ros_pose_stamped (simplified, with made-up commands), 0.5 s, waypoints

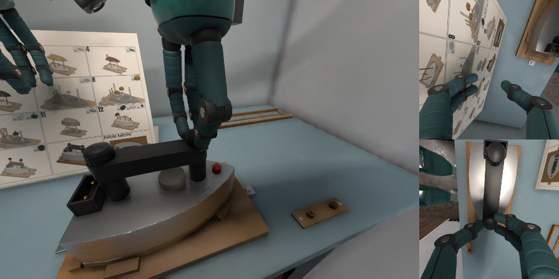R 345 -17 148, -1 1 -100, 96 28 0, 16, tips 0 -17 145, 12 16 147, -12 16 146. L 476 242 191, 0 0 -100, -93 -36 -1, 40, tips 0 30 146, 12 -27 146, -12 -28 147. Base. Head -8 32. Camera 197 -12 227, 84 -12 -53, -14 -99 0
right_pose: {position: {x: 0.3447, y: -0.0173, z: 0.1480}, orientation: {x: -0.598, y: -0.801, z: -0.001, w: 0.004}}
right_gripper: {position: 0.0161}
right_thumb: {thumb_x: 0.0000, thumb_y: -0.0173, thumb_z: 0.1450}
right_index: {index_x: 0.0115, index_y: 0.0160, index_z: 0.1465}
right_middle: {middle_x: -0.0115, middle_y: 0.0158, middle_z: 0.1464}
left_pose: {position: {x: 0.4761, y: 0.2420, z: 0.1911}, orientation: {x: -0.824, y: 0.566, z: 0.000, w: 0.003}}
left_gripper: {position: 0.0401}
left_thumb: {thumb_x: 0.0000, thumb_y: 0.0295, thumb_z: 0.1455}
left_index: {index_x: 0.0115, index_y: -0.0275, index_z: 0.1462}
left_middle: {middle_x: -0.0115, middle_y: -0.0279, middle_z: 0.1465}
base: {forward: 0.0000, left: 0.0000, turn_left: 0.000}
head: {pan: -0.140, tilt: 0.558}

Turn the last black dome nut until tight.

right_pose: {position: {x: 0.3450, y: -0.0162, z: 0.1481}, orientation: {x: -0.922, y: -0.387, z: 0.000, w: 0.003}}
right_gripper: {position: 0.0015}
right_thumb: {thumb_x: 0.0000, thumb_y: -0.0084, thumb_z: 0.1417}
right_index: {index_x: 0.0115, index_y: 0.0086, index_z: 0.1441}
right_middle: {middle_x: -0.0115, middle_y: 0.0089, middle_z: 0.1442}
left_pose: {position: {x: 0.4761, y: 0.2419, z: 0.1915}, orientation: {x: -0.824, y: 0.566, z: 0.000, w: 0.003}}
left_gripper: {position: 0.0405}
left_thumb: {thumb_x: 0.0000, thumb_y: 0.0299, thumb_z: 0.1454}
left_index: {index_x: 0.0115, index_y: -0.0276, index_z: 0.1462}
left_middle: {middle_x: -0.0115, middle_y: -0.0280, middle_z: 0.1465}
head: {pan: -0.141, tilt: 0.556}
